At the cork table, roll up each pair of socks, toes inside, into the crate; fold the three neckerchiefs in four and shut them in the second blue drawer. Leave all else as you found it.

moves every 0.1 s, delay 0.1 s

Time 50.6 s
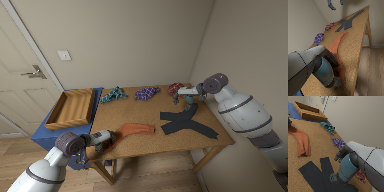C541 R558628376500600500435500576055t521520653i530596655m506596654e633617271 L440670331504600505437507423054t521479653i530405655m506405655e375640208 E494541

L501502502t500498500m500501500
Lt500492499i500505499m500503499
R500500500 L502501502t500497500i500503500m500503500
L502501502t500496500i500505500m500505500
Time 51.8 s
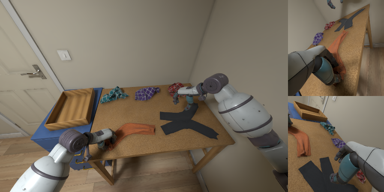C541 R558628376500600500435500576055t521520653i530596655m506596654e633617271 L442670333503600504437505423029t522466653i530417655m506417654e376642212 E494541

L501503502t499493500i500507500m500505500
L502503502t499496500i500507499m500505500
Lt500496500i500508499m500505500
L501503501t500496500i500508499m500505500
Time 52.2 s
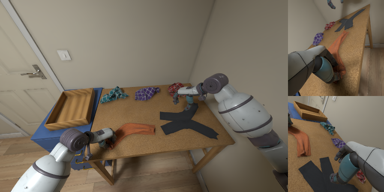C541 R558628376500600500435500576055t521520653i530596655m506596654e633617271 L443670334503600504437505423017t521460653i530423655m506423654e377642213 E494541

Lt500495500i500504500m500505500
Lt500495500i500500499m500505500
Lt500495500m500505500
Lt500495500m500506500
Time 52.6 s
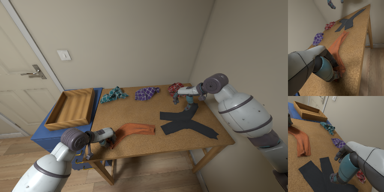C541 R558628376500600500435500576055t521520653i530596655m506596654e633617271 L443670335503600504437505423008t521456654i530426655m506428655e377642214 E494541

Lt500494499m500501499
Lt500494499i500499500
Lt500493499
hold
Lt500495498i500502499m500502499
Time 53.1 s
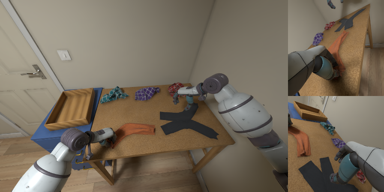C541 R558628376500600500435500576055t521520653i530596655m506596654e633617271 L443670335503600504437505423004t522451654i530424654m506428655e377642214 E494541

Lt501486495i499509498m500506498
Lt502477490i499515495m500510496
Lt503474489i499516495m501511496
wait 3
L501498501497500502500
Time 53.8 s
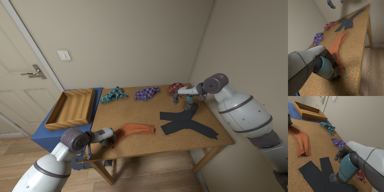C541 R558628376500600500435500576055t521520653i530596655m506596654e633617271 L443670335503600504437505423001t522449653i529427654m506429655e377642214 E494541

L502493503495500504500
L504488506492500506500
L505486507491500507500
L507487509490500508500
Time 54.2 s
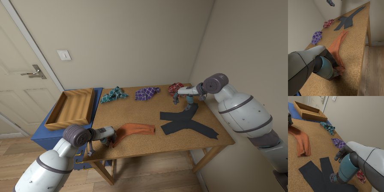C541 R558628376500600500435500576055t521520653i530596655m506596654e633617271 L444668335498600498437497423000t522449653i529428654m506429655e378642220 E494541

L507491509490500508500
L508494510490500507500
L509496511490500507500
L510497512490500508500
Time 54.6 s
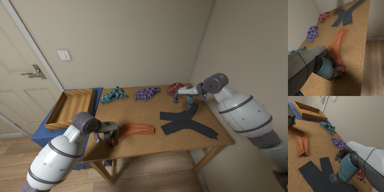C541 R558628376500600500435500576055t521520653i530596655m506596654e633617271 L446664338487598485438480424000t522449653i529428654m506429655e380642237 E494541

L511497513490500508500
L510498514490500508500
L511500514490500508500
L511502514491500508500
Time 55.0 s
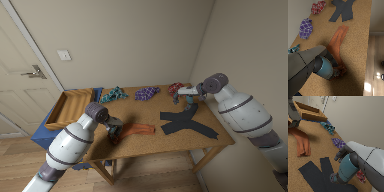C541 R558628376500600500435500576055t521520653i530596655m506596654e633617271 L450663343477593471441463429000t522449653i529428654m506430655e386641253 E494541

L512505513491500508500e512491536
L511508514491500508500e505485536
L510511514492500507500e502482535
L508511512493500505500e502485527
